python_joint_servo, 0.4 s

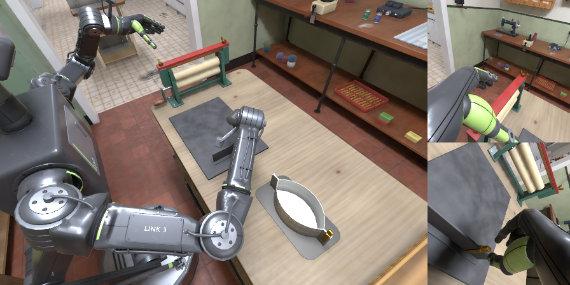R joints 67 32 -60 86 85 -63 -53, 565 -68 104, 35 5 -94, -1 100 5, 9, tips 15 29 124, 15 64 125, 7 43 74, -10 41 66, -22 39 59. L joints 46 69 -5 134 52 -96 101, 453 339 349, 65 -36 -67, -59 -79 -16, 96, tips 15 12 123, 21 -106 124, 4 -106 125, -13 -107 122, -28 -104 102. Torso joints 365. Base. Camera 255 -518 691, 26 60 -76, 87 -49 -9
right.servo_j([1.164, 0.566, -1.052, 1.502, 1.486, -1.103, -0.926])
right.gripper.move(0.009)
right.move_thumb(0.015, 0.029, 0.124)
right.move_index(0.015, 0.064, 0.125)
right.move_middle(0.007, 0.043, 0.074)
right.move_ring(-0.010, 0.041, 0.066)
right.move_little(-0.022, 0.039, 0.059)
left.servo_j([0.810, 1.200, -0.083, 2.336, 0.902, -1.678, 1.758])
left.gripper.move(0.096)
left.move_thumb(0.015, 0.012, 0.123)
left.move_index(0.021, -0.106, 0.124)
left.move_middle(0.004, -0.106, 0.125)
left.move_ring(-0.013, -0.107, 0.122)
left.move_little(-0.028, -0.104, 0.102)
torso.move(0.365)
base.move(0.000, 0.000, 0.000)

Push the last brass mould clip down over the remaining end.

right.servo_j([1.125, 0.567, -1.062, 1.502, 1.455, -1.062, -0.936])
right.move_thumb(0.015, 0.030, 0.124)
right.move_middle(0.007, 0.043, 0.075)
right.move_ring(-0.010, 0.041, 0.065)
right.move_little(-0.021, 0.039, 0.059)
